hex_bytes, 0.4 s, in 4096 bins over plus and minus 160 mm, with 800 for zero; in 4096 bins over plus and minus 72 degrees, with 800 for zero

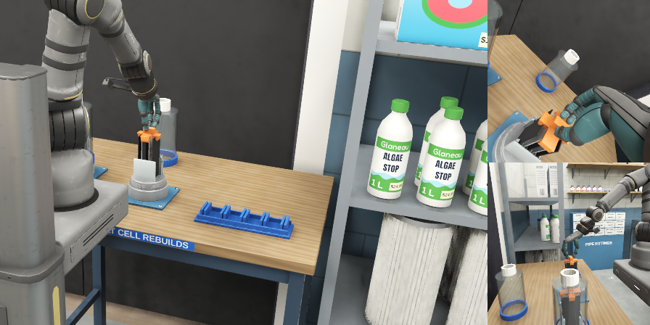R -215 450 1365, -1 100 4, 29 -3 96, 14, tips 13 26 104, 18 52 106, 4 53 105. Base. Camera 657, 3 37 93, 100 -8 0

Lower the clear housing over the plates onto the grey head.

8929B269E8068057B157D7FE6FF80080191A7F97FF90D800800800800
